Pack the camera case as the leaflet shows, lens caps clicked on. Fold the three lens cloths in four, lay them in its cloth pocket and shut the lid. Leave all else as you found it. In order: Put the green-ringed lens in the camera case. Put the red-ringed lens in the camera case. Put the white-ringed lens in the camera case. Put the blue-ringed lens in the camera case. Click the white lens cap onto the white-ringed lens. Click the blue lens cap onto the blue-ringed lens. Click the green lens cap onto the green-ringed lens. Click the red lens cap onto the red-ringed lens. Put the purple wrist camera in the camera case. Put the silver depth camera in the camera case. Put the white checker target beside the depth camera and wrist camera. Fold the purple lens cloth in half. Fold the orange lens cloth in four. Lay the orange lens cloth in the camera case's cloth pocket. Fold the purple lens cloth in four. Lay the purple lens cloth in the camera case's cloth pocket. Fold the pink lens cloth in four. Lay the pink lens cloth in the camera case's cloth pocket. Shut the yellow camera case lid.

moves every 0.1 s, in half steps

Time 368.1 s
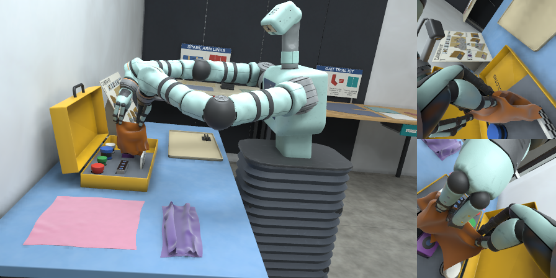C516 R433578547482598499487497401000t513530605i519543606m503542606e500531616 L452578548483599498526503404000t512468605i518457606m503458605e518546479

R502530522 L500530520
R502526524 L500528524
R502524528 L500526526
R502522532e496510520 L500522528
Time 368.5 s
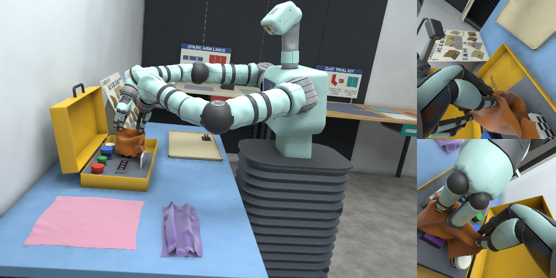C516 R433584551482598499487497401000t513530605i519543606m503542606e498535622 L452584552483599498526503404000t512468605i518457606m503458605e517550482

R501522534e494510520 L500520532
R501518534e496514522 L499520534
R499518536e496516522 L499520534
R499518534e498514522 L499518534
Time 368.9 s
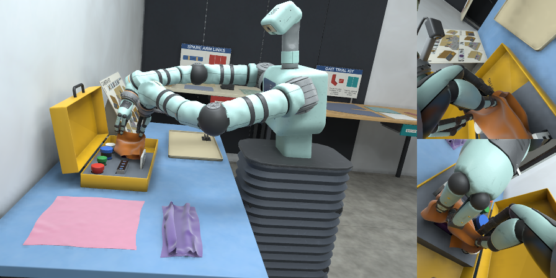C516 R432589558482598499487497401000t513530605i519543606m503542606e497536628 L451590559483599498526503404000t512468605i518457606m503458605e515553487

R501518534e498514520 L499516534
R501516536 L499516534
R501516536 L501516536
R501516536500500498500 L501516534500500500500
